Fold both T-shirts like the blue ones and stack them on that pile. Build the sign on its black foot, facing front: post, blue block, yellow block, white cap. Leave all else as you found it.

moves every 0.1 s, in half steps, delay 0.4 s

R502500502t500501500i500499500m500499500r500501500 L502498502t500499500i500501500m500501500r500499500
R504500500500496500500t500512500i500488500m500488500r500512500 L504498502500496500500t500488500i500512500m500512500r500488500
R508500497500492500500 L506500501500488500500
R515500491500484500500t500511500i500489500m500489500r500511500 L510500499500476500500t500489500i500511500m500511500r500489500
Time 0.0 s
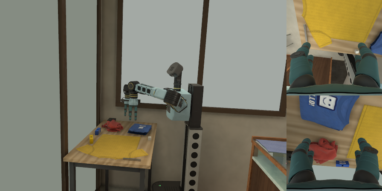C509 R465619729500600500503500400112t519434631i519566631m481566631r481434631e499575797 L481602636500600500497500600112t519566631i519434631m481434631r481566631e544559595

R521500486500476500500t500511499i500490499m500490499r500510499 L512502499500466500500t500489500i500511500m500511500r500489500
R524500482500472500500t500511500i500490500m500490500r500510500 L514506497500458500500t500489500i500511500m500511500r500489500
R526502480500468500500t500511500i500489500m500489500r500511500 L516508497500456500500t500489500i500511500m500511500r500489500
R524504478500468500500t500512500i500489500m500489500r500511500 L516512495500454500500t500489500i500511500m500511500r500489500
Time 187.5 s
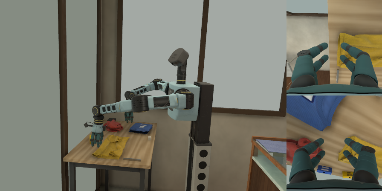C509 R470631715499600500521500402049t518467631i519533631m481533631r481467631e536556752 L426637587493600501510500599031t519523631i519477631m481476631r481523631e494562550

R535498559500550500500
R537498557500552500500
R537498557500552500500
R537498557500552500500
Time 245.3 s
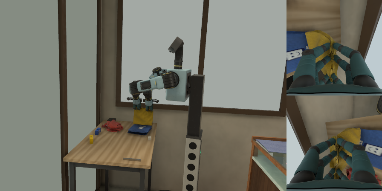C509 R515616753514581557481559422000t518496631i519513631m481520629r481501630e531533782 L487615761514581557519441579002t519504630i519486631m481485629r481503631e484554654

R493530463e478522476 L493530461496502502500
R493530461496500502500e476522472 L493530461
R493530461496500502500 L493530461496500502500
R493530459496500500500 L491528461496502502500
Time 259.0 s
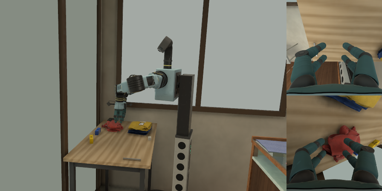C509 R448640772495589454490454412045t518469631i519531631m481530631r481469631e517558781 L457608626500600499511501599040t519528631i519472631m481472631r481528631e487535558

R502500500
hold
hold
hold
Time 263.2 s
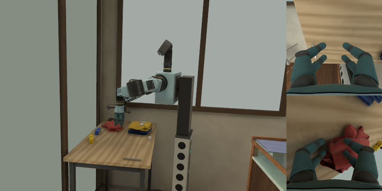C509 R445654766494586449491448415045t518469631i519531631m481530631r481469631e512570773 L457614626500600499511501599040t519528631i519472631m481472631r481528631e486541558

R502504498t500505500i500495500m500495500r500505500
R502506496500502498500t500505500i500495500m500495500r500505500
R503506494502502498500t500505500i500495500m500495500r500505500
R503506492t500505500i500495500m500495500r500505500
R503506492504500500500t500505500i500495500m500495500r500505500
R503506492504500500500t500505500i500495500m500495500r500505500
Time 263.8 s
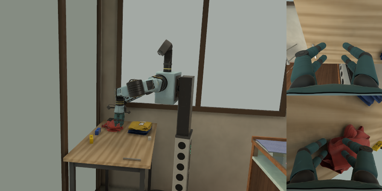C509 R445655766494586449491448415035t518474631i519526631m481526631r481474631e511570773 L457614626500600499511501599040t519528631i519472631m481472631r481528631e486541558

R503506492506500501500t500505500i500495500m500495500r500505500
R503504490506500501500t500505500i500495500m500495500r500505500
R503504490506500499500t500505500i500495500m500495500r500505500
R503502490506500499500t500505500i500495500m500495500r500505500
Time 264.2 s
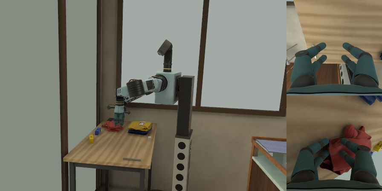C509 R444656765495586450490449414023t518481631i519520631m481520631r481480631e512570773 L457614626500600499511501599040t519528631i519472631m481472631r481528631e486541558

R501502494506500499500t500505500i500495500m500495500r500505500
R501502494t500505500i500495500m500495500r500505500
Rt500505500i500495500m500495500r500505500
R502500498502500500500t500505500i500495500m500495500r500506500
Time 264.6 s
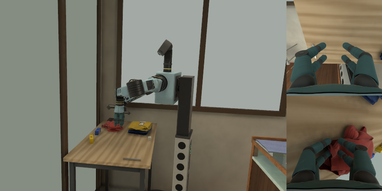C509 R445657764495588452490452413011t518487631i519515631m481515631r481485631e512570773 L457614626500600499511501599040t519528631i519472631m481472631r481528631e486541558

Rt500505500i500495500m500494500r500506500
Rt500505500i500495500m500494499r500507499
Rt500505500i500494500m500493499r500508499
Ri500492499m500497499r500505498
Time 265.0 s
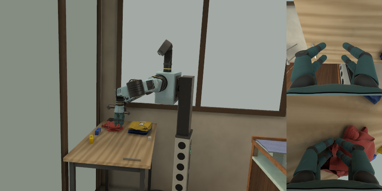C509 R444657763495589455490454412000t518493631i519509631m481510631r481490632e512570773 L457614626500600499511501599040t519528631i519472631m481472631r481528631e486541558

Rt500507497i500489496m500489496r500512495
Rt500517490i500474485m500474486r500527485
Rt500526483i500463473m500462474r500538473
Rt500528481i500460468m500460469r500542468
Rt500527482m500460470
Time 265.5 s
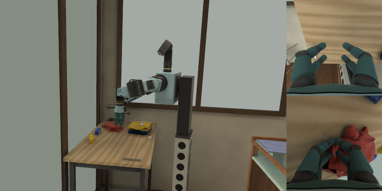C509 R444657763495589455490455411000t518497632i519507633m481509632r481491633e512570774 L457614626500600499511501599040t519528631i519472631m481472631r481528631e486541558

Rt500526482
hold
R502496498
R502484498502500500500
R502468496506500501500
R503448494510500499500e515454537
R503430490514500499500
R503418486516500497500
R504414480518500498500
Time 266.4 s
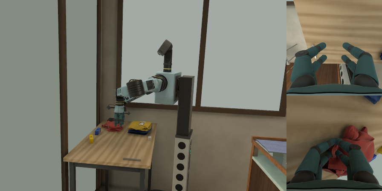C509 R444656763495590456490456411000t518498631i519507633m481508632r481492633e513568775 L457614626500600499511501599040t519528631i519472631m481472631r481528631e486541558

R502414474518500498500
R501416470518500498500
R501418466518500498500
R499418462518500498500e494446505
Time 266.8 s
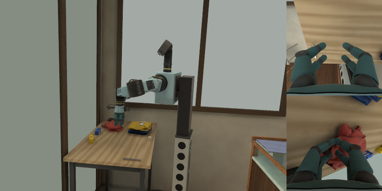C509 R444645761496593464489463408000t518498631i519507633m481508632r481492633e516559782 L457614626500600499511501599040t519528631i519472631m481472631r481528631e487541558

R499420460518500498500e490446501
R500422456518500498500
R500424454518500496500
R502424452520500496500
